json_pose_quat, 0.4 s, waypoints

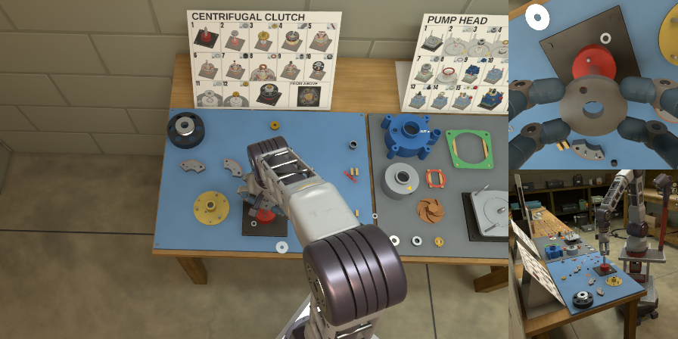R 625 -193 122, 0 0 -100, 96 29 0, 39, tips 19 -28 131, 18 27 130, -18 27 130, -18 -27 130. Base. Camera 400 123 1199, 26 -31 -92, -77 -64 0
{"arm": {"position": [0.625, -0.193, 0.122], "rotation": [0.001, -0.595, -0.804, -0.001], "gripper": 0.039, "thumb": [0.019, -0.028, 0.131], "index": [0.018, 0.027, 0.130], "middle": [-0.018, 0.027, 0.130], "ring": [-0.018, -0.027, 0.130]}, "base": [0.000, 0.000, 0.000]}

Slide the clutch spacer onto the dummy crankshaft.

{"arm": {"position": [0.627, -0.193, 0.091], "gripper": 0.025, "thumb": [0.018, -0.020, 0.127], "index": [0.018, 0.015, 0.125], "middle": [-0.018, 0.015, 0.125], "ring": [-0.018, -0.015, 0.125]}}
